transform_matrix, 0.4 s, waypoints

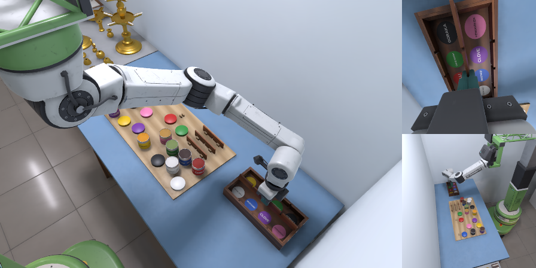R 731 -302 71, 0 0 -100, -100 -2 0, 4. Base. Camera 279 -462 935, 42 47 -78, 77 -64 3
matrix: 0.021 -1.000 -0.002 0.731 -1.000 -0.021 0.005 -0.302 -0.005 0.002 -1.000 0.071; gripper: 0.004
base: 0.000 0.000 0.000

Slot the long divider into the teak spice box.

matrix: 0.022 -1.000 -0.002 0.731 -1.000 -0.022 0.003 -0.301 -0.003 0.002 -1.000 0.069; gripper: 0.000
